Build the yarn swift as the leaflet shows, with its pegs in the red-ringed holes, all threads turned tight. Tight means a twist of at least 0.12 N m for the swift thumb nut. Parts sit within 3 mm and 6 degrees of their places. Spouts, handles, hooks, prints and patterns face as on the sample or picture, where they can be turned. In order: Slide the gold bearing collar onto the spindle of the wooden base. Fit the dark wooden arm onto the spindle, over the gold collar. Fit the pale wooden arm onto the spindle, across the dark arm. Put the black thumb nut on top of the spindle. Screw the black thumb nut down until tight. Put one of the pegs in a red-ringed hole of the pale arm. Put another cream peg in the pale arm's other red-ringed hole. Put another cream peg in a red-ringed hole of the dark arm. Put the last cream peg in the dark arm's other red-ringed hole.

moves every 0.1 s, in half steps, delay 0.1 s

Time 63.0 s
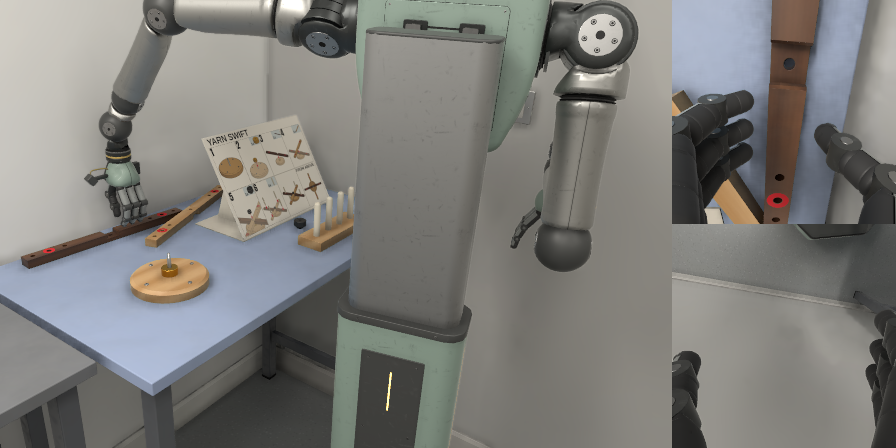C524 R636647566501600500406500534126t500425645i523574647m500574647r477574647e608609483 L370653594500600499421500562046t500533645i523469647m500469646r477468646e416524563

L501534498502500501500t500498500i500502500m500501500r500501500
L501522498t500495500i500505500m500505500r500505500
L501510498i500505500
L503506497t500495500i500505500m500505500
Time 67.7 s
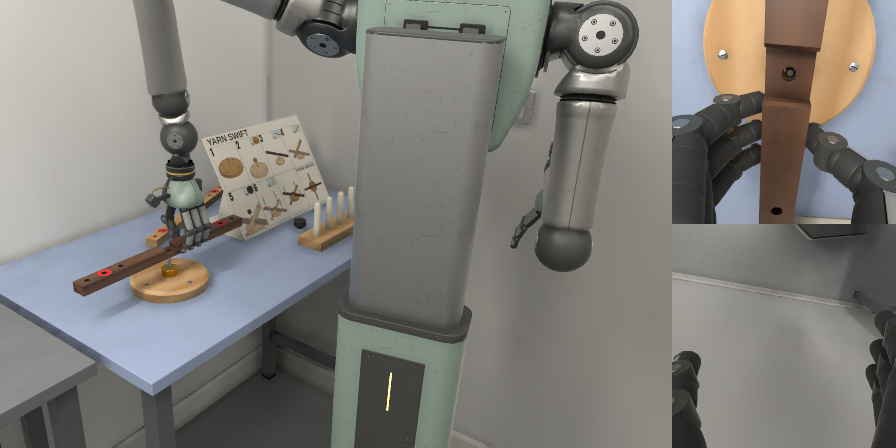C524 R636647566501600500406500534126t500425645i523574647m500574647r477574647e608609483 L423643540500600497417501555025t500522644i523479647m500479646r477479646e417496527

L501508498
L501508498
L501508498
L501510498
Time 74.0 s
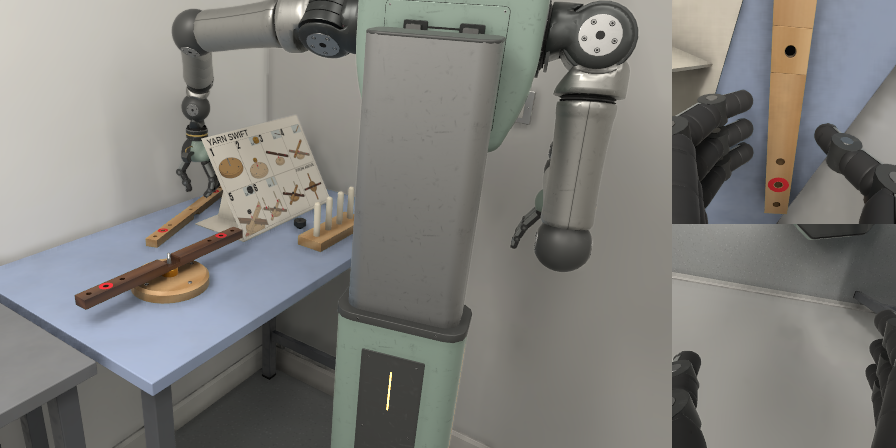C524 R636647566501600500406500534126t500425645i523574647m500574647r477574647e608609483 L408650641500600500403500524047t500533645i523468647m500469647r477469646e425537581

L500534497
L501536498
L500532494500502500500t500499500i500503499m500502500r500501500
L501522496t500496500i500506499m500505500r500505500
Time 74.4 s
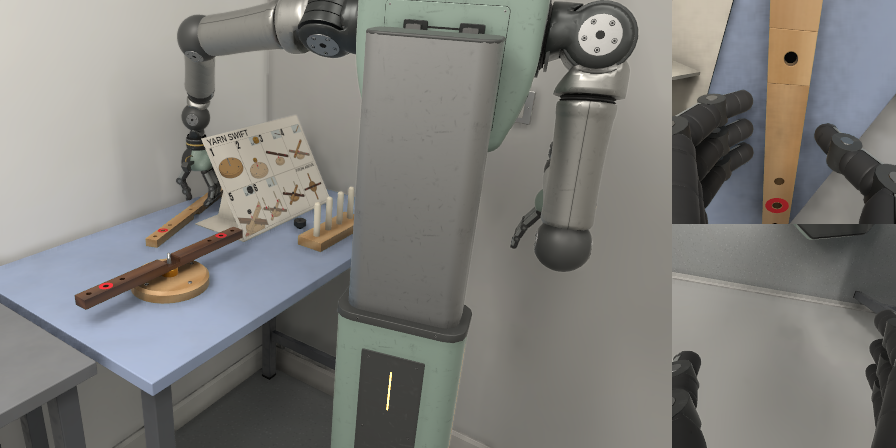C524 R636647567501600500406500534126t500425645i523574647m500574647r477574647e608609483 L408657641500600500403500524047t500533645i523468647m500469647r477469646e427539584

L501512498m500505500
L501508498t500496500i500505500m500505500r500505500
L501504496t500496500i500504500m500505500r500505500
Lt500496500i500504500m500505500r500505500
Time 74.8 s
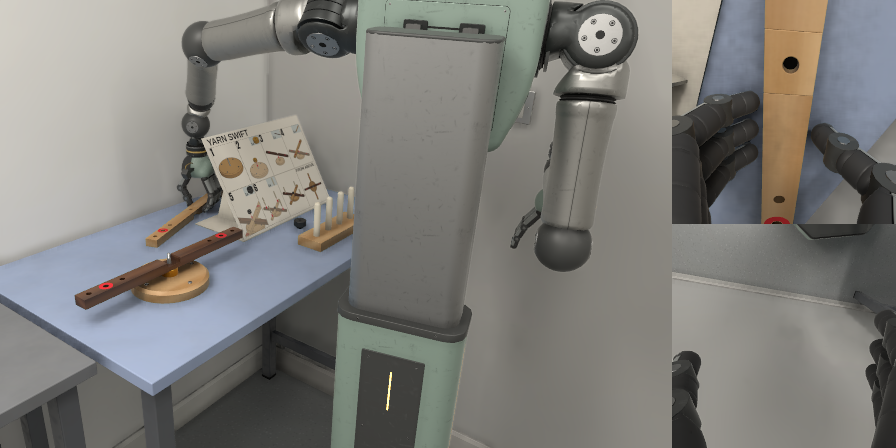C524 R636647566501600500406500534126t500425645i523574647m500574647r477574647e608609483 L408661641500600500403500524038t500529645i523474646m500474647r477474646e429542585

Lt500496500i500504500m500505500r500505500
Lt500496500i500504500m500505500r500505500
Lt500496500i500504500m500505500r500505500
Lt500501500i500505500m500501500r500505500
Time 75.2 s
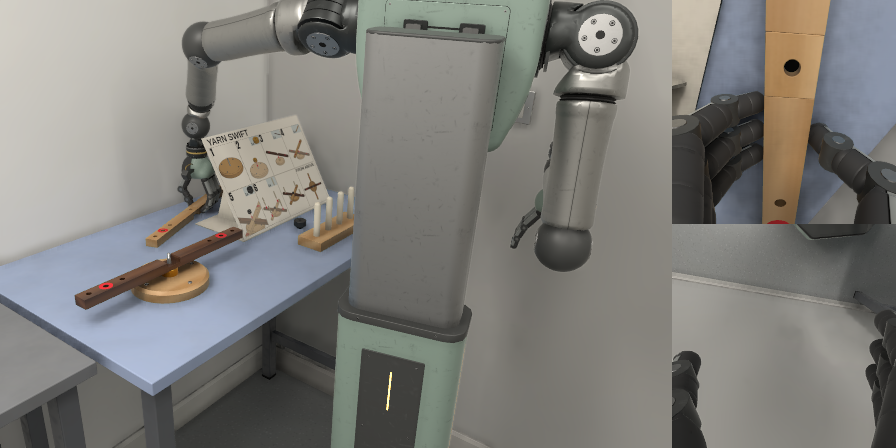C524 R636647566501600500406500534126t500425645i523574647m500574647r477574647e608609483 L408661641500600500403500524029t500526645i523479646m500479647r477479647e429542585

L501498498t500494498i500503499m500503499r500502499
L501496498t500480493i500508497m500510496r500508497
L501488498t500468486i500514495m500516494r500514495
L500476497t500467484i500516494m500518493r500516494
L498462493500502500500t500467484i500518493m500519493r500518493
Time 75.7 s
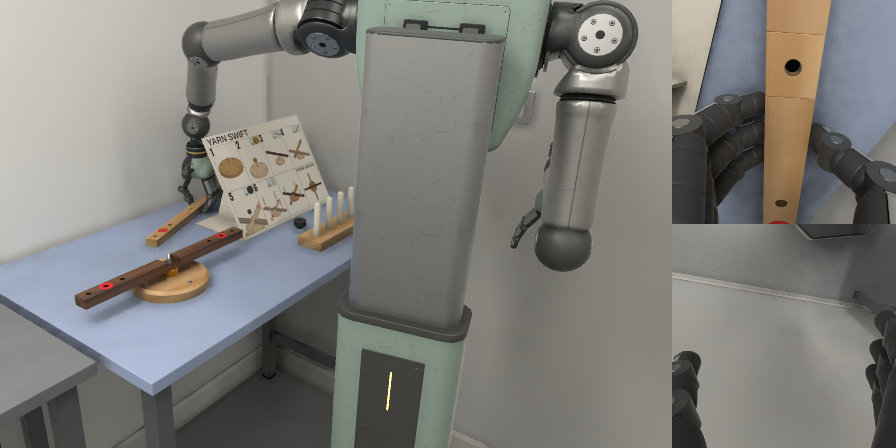C524 R636647567501600500406500534126t500425645i523574647m500574647r477574647e608609483 L408660641500600500403500524026t500524644i523480646m500480646r477480646e428541584

L493446486500504500500t500468484
L483436467
L472434447498496499500
L467442428498486499500
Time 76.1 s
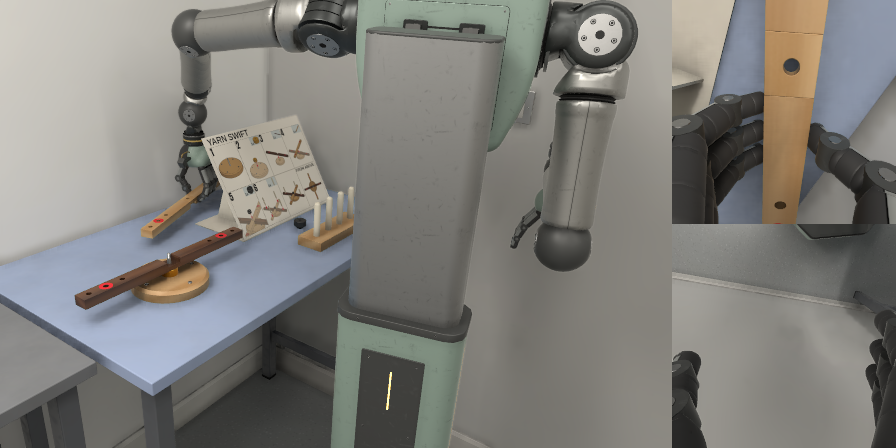C524 R636647567501600500406500534126t500425645i523574647m500574647r477574647e608609483 L406651638500600500403500526025t500523644i523480646m500480646r477481646e423534579

L466450416498480499500
L470460409498476499500
L476466404498472499500
L483474402498468499500e485450435
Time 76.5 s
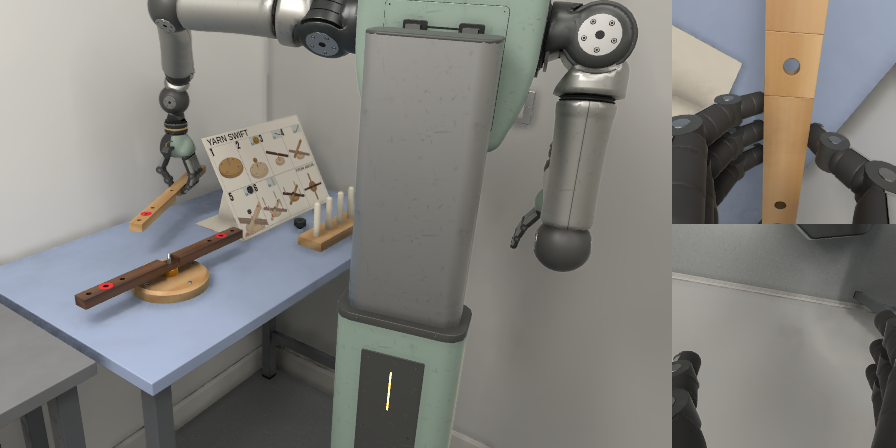C524 R636647566501600500406500534126t500425645i523574647m500574647r477574647e608609483 L399640621501600500401501512025t500523644i523480646m500480646r477481646e416520565

L486478399498468499500e489452430
L492480399498468499500e493458431
L497482395498466499500
L503486395498464499500
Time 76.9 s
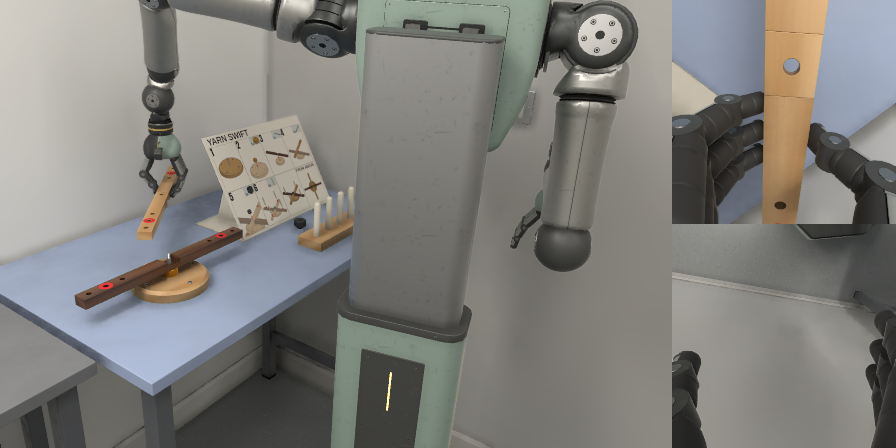C524 R636647566501600500406500534126t500425645i523574647m500574647r477574647e608609483 L396635596501600499401501485025t500523644i523480646m500480646r477481646e414507545

L507488396498466499500
L511492397498466499500
L514494399498464499500
L517496399498464499500
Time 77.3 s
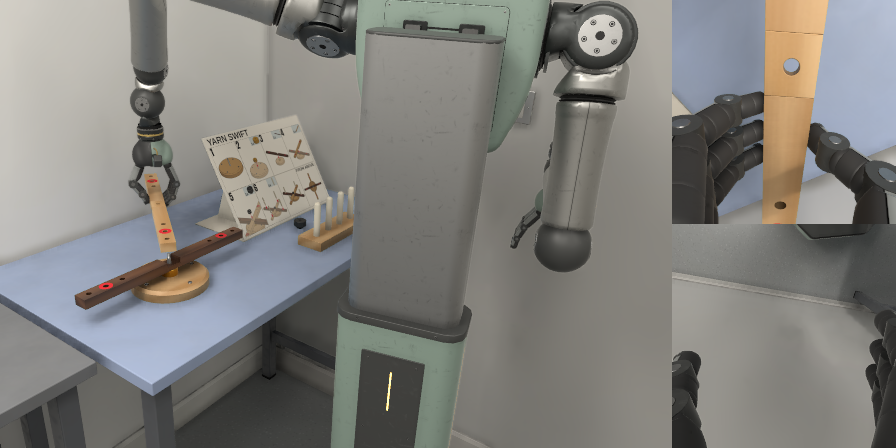C524 R636647566501600500406500534126t500425645i523574647m500574647r477574647e608609483 L398633574502600500409502459025t500523644i523480646m500480646r477481646e415500531

L520498402498464499500e512484434
L523502404497466497500
L525506409497466497500
L527510415498466499500
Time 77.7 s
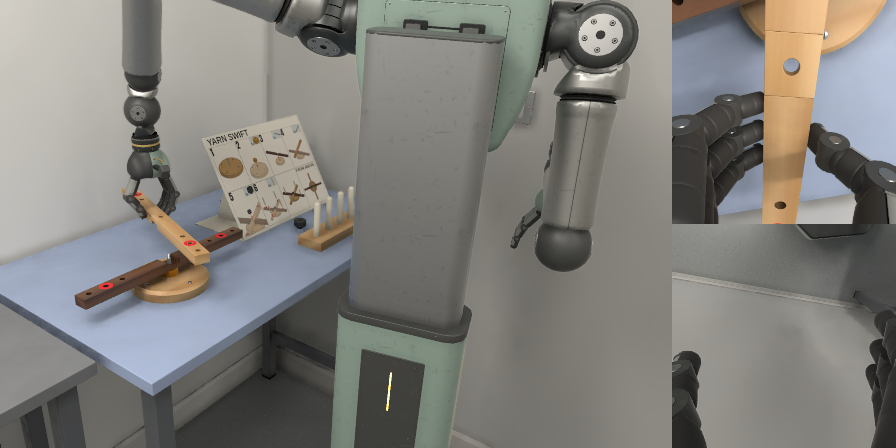C524 R636647566501600500406500534126t500425645i523574647m500574647r477574647e608609483 L402634553503600499423502436025t500523644i523480646m500480646r477481646e418497517

L526516425497468500500
L521522442497472500500
L514524465498478499500
L507522482498486499500
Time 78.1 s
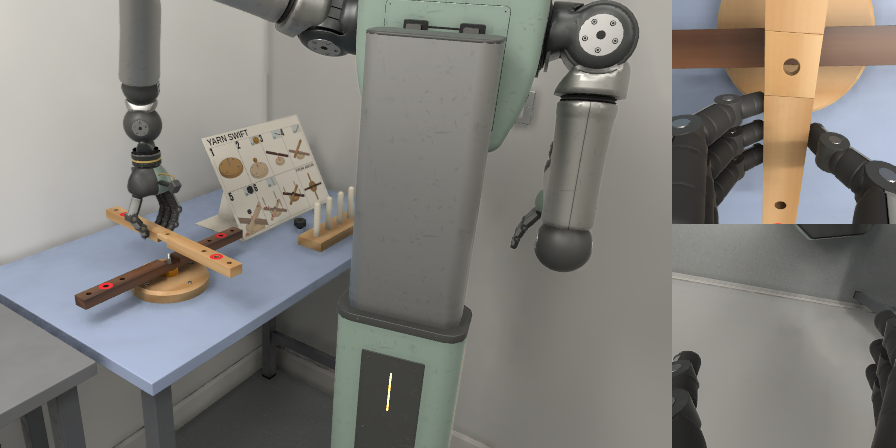C524 R636647566501600500406500534126t500425645i523574647m500574647r477574647e608609483 L407638540503600499438501422025t500523644i523480646m500480646r477481646e420498511

L501516496
L503508500
L503500500500500500500
Le502504491
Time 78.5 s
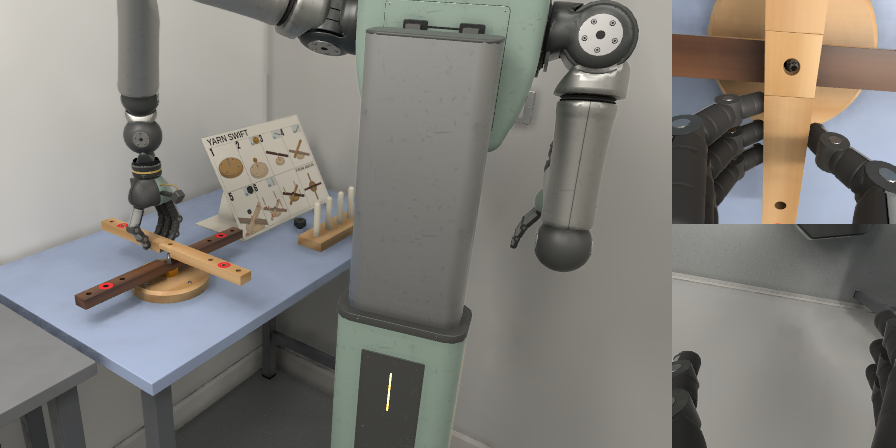C524 R635647566501600500406501534126t500425645i523574647m500574647r477574647e608609483 L407642538504600499443501418025t500523644i523480646m500480646r477481646e419501510

hold
hold
hold
L500502500
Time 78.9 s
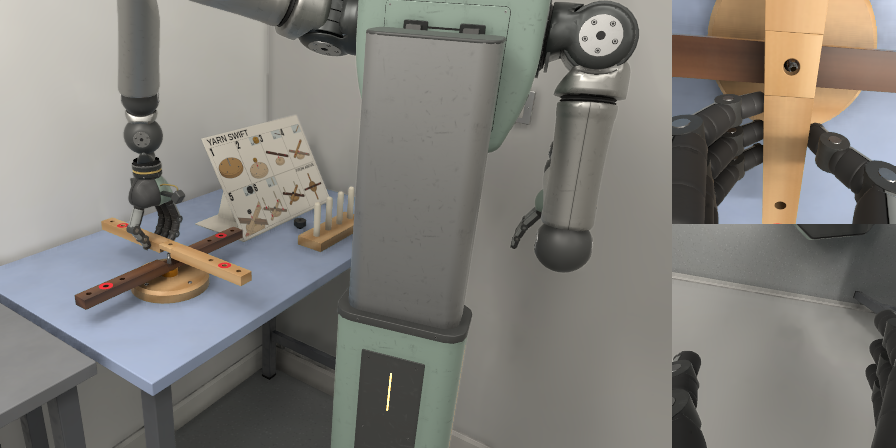C524 R636647566501600500406500534126t500425645i523574647m500574647r477574647e608609483 L407642538503600499443501418025t500523644i523480646m500480646r477481646e420501509

L497504500
L497504500
L497504500
L497506500
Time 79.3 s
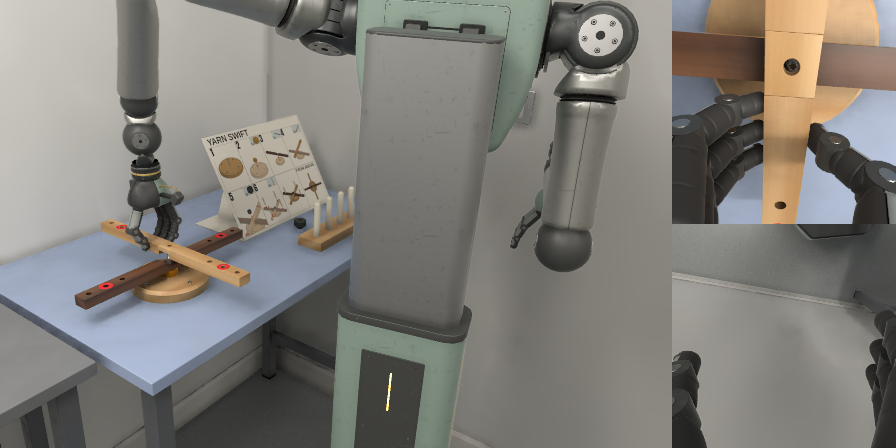C524 R636647566501600500406500534126t500425645i523574647m500574647r477574647e608609483 L407643538503600499443501418025t500523644i523480646m500480646r477481646e419502510

L498508499
L500508500
L501506498
L501506498
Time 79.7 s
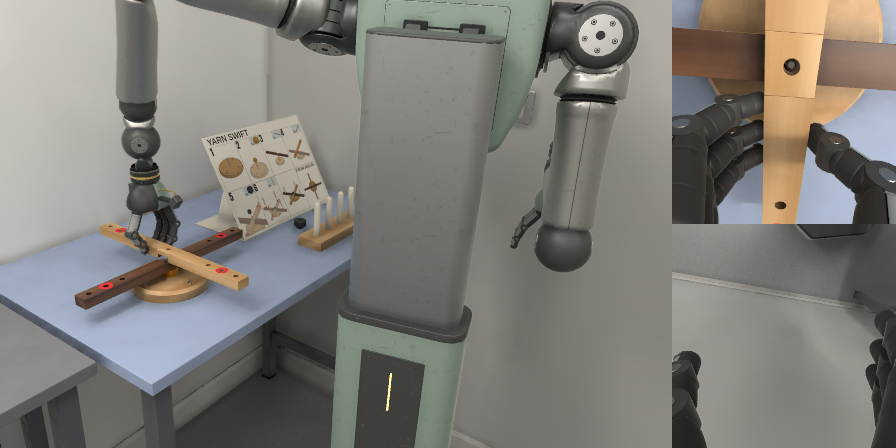C524 R636647566501600500406500534126t500425645i523574647m500574647r477574647e608609483 L406645538503600499443501418025t500523644i523480646m500480646r477481646e418504511

L503508500
L503508500
L501508498
L501508498
